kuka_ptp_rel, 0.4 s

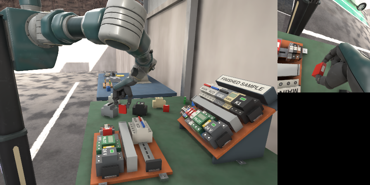R joints 84 88 -107 121 117 -70 -97, 290 -270 129, 1 0 -100, -46 89 0, 19, tips 15 23 124, 15 68 125, 7 45 62, -10 42 56, -22 42 51. Torso joints 804. Base. Camera -191 -825 390, 70 66 -27, 69 -73 0

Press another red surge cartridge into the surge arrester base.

PTP_REL {A1 -1.70, A2 13.81, A3 -0.59, A4 8.99, A5 -7.60, A6 -13.19, A7 -18.84}
GRIP(3.4)
SET_torso({t1 -3.1})
